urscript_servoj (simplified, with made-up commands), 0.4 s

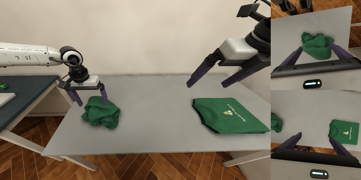R joints -8 135 27 119 122 -65 43, 428 -279 1158, 34 0 -94, 0 -100 0, 128. L joints 118 41 -124 100 -71 73 -129, 473 228 986, 0 0 -100, -3 100 0, 128. Torso joints 396. Base. Head 0 42. Camera 154 0 1371, 74 0 -67, 0 -100 0
right: servoj([-0.1425, 2.3509, 0.4632, 2.0747, 2.1257, -1.1365, 0.7536])
right: rq_move(0)
left: servoj([2.0676, 0.7242, -2.1661, 1.7441, -1.2423, 1.2786, -2.2560])
left: rq_move(0)
set_torso([0.396])
set_base([0.000, 0.000, 0.0000])
set_head([-0.0018, 0.7317])

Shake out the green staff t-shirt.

right: servoj([-0.1419, 2.3507, 0.4634, 2.0742, 2.1264, -1.1375, 0.7528])
left: servoj([2.0607, 0.7187, -2.1665, 1.7549, -1.2480, 1.2684, -2.2401])
left: rq_move(80)
set_base([0.000, 0.000, 0.0002])
